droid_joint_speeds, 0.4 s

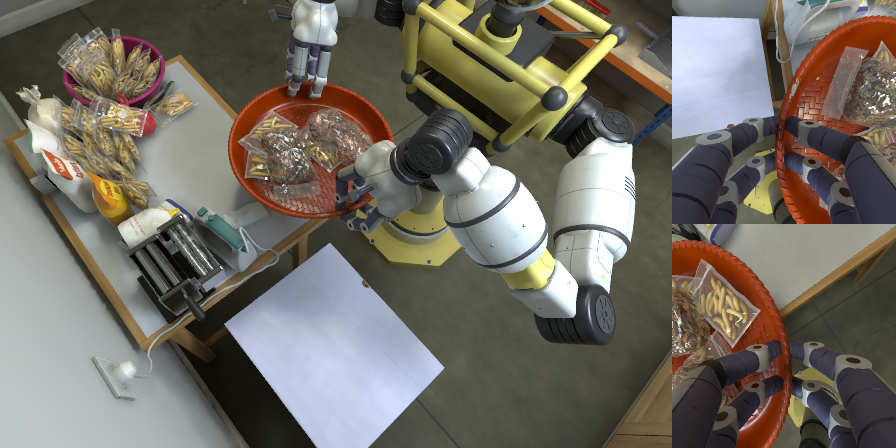R joints 95 57 -48 139 -73 109 32, 457 -317 352, 32 11 -94, -57 -77 -28, 0, tips 29 -13 233, 29 11 233, -29 9 233, -29 -13 234. L joints 92 24 -57 107 -86 102 -20, 623 33 351, 13 -32 -94, -24 -93 28, 0, tips 29 12 234, 29 -12 234, -29 -11 234, -29 11 234. Torso joints 358. Camera 1039 281 1210, -37 -25 -90, -69 72 8

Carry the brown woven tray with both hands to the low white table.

[0.19, -0.66, -0.32, -0.17, -0.18, 0.01, 0.54, 1.00, 0.000, 0.000, 0.000, 0.000, 0.000, 0.000, 0.000, 0.000, 0.000, 0.000, 0.000, 0.000, 0.04, 0.46, -0.04, -0.01, 0.19, -0.05, -0.48, 1.00, 0.000, 0.000, 0.000, 0.000, 0.000, 0.000, 0.000, 0.000, 0.000, 0.000, 0.000, 0.000, -0.004]
